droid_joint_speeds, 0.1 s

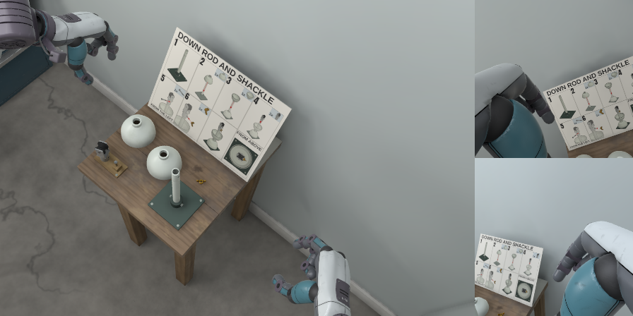R joints 27 87 20 123 102 -55 39, 588 -336 493, 10 56 -82, 98 7 17, 37, tips 22 17 153, 22 95 155, 9 54 93. L joints 100 53 -43 114 68 -97 54, 703 240 491, 3 -17 -99, -100 -4 -2, 37, tips 21 -17 153, 21 -96 155, 9 -54 93. Torso joints 466. Base. Camera 316 -287 1368, 40 16 -90, 57 -82 11

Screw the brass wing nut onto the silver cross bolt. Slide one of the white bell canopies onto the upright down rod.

[-0.13, -0.65, 0.10, -0.03, -0.01, -0.02, -0.41, 0.81, 0.000, 0.034, 0.000, 0.000, -0.033, 0.000, 0.000, 0.000, 0.000, -0.26, 0.08, 0.07, 0.08, -0.02, 0.30, 0.08, 0.72, 0.000, 0.056, 0.000, 0.001, 0.011, 0.000, 0.000, 0.000, 0.000, 0.004, 0.000, 0.000, 0.00]
